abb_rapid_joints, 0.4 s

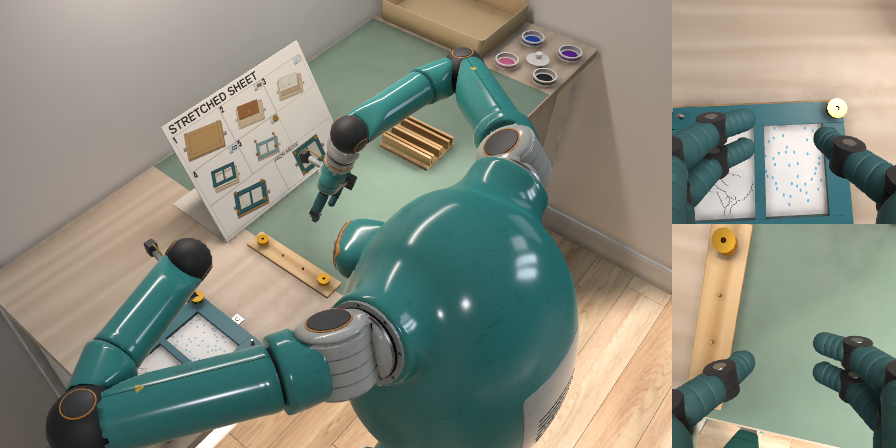R joints 70 62 -65 131 -114 83 -21, 385 -150 918, 26 8 -96, 25 -97 -1, 40, tips 0 -29 145, 12 28 146, -12 28 146. L joints 71 80 -65 135 -121 72 -19, 432 233 969, 50 -5 -86, -11 -99 -2, 40, tips 0 29 145, 12 -28 146, -12 -28 146. Torso joints 486. Base. Camera -294 601 1990, 43 -51 -74, -77 -63 -2
T_ROB_R: MoveAbsJ [69.5,61.9,-64.9,130.7,-113.5,82.8,-20.5], vmax, fine, tool0;
T_ROB_R: g_MoveTo 39.9;
T_ROB_R: Set_thumb [0.0,-29.0,145.4];
T_ROB_R: Set_index [11.5,28.0,146.3];
T_ROB_R: Set_middle [-11.5,27.9,146.3];
T_ROB_L: MoveAbsJ [70.7,79.9,-65.3,135.2,-121.1,72.1,-18.8], vmax, fine, tool0;
T_ROB_L: g_MoveTo 40.2;
T_ROB_L: Set_thumb [0.0,29.5,145.1];
T_ROB_L: Set_index [11.5,-27.5,146.2];
T_ROB_L: Set_middle [-11.5,-28.1,146.5];
Set_torso [486.3];
Set_base [0.0,0.0,0.0];

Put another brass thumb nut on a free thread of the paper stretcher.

T_ROB_R: MoveAbsJ [72.4,47.9,-69.8,127.0,-108.3,88.7,-21.8], vmax, fine, tool0;
T_ROB_R: g_MoveTo 40.2;
T_ROB_R: Set_thumb [0.0,-28.8,145.4];
T_ROB_R: Set_index [11.5,27.9,146.3];
T_ROB_R: Set_middle [-11.5,28.0,146.3];
T_ROB_L: MoveAbsJ [70.7,79.9,-65.3,135.2,-121.1,72.0,-18.8], vmax, fine, tool0;
T_ROB_L: Set_thumb [0.0,29.2,145.1];
T_ROB_L: Set_index [11.5,-27.7,146.1];
T_ROB_L: Set_middle [-11.5,-28.1,146.2];
Set_base [0.0,-0.1,0.0];
